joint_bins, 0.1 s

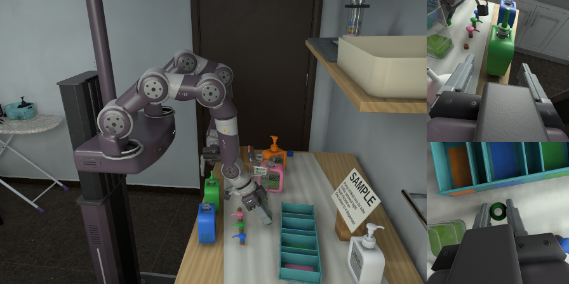R joints -12 51 33 89 16 -27 -3, 528 -120 49, 55 -2 -84, -4 -100 -1, 31. L joints 23 50 51 93 -99 -66 -16, 308 75 108, 13 -93 -35, -99 -13 -1, 80. Torso joints 849. Base. Camera 518 -1069 742, -16 90 -40, 99 17 -3

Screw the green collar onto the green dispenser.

128 128 128 128 128 128 128 0 128 128 128 128 128 128 129 217 128 128 128 128
